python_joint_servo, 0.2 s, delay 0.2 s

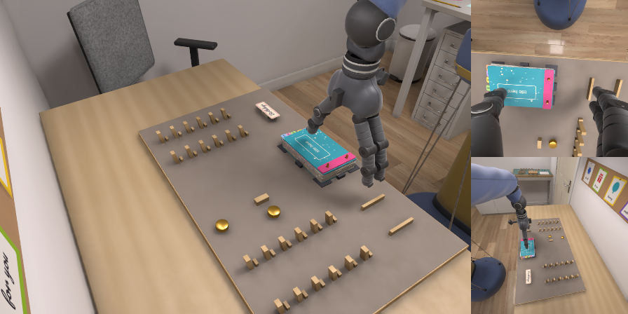R joints 116 24 -115 111 -69 17 84, 705 -53 89, 1 0 -100, -1 100 0, 152, tips 0 -92 177, 15 90 178, -15 89 178. Torso joints 617. Base. Camera 1160 328 571, -35 -66 -67, -87 50 -3
arm.servo_j([2.029, 0.420, -2.010, 1.929, -1.204, 0.295, 1.464])
arm.gripper.move(0.152)
arm.move_thumb(0.000, -0.092, 0.177)
arm.move_index(0.015, 0.090, 0.178)
arm.move_middle(-0.015, 0.089, 0.178)
torso.move(0.617)
base.move(0.000, 0.000, 0.000)

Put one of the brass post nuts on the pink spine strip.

arm.servo_j([2.035, 0.398, -2.032, 1.860, -1.194, 0.322, 1.209])
arm.gripper.move(0.134)
arm.move_thumb(0.000, -0.079, 0.177)
arm.move_index(0.015, 0.077, 0.179)
arm.move_middle(-0.015, 0.076, 0.179)
